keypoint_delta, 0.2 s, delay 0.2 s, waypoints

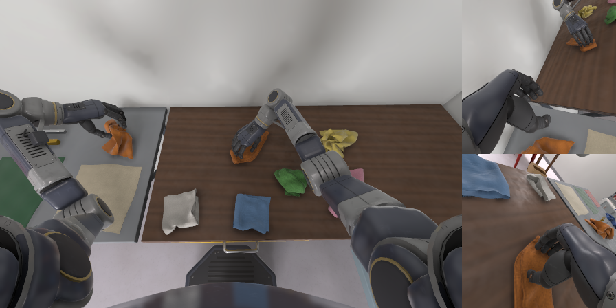R 64 645 417, -8 100 -5, -83 -10 -54, 42, tips 15 18 124, 21 75 126, 4 75 125, -13 76 122, -27 78 110. L -371 468 391, 19 97 15, -75 25 -61, 40, tips 15 -19 125, 21 -74 126, 4 -75 125, -12 -75 122, -28 -77 109. Base. Head 0 57. Camera 1470, 0 84 54, 100 0 0

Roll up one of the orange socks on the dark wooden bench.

R501502500503500503495500498t500500500i500500500m500500500l500500500 L500500500503500502496502497t500500500i500500500m500501500r500499500l500499500 B499500500
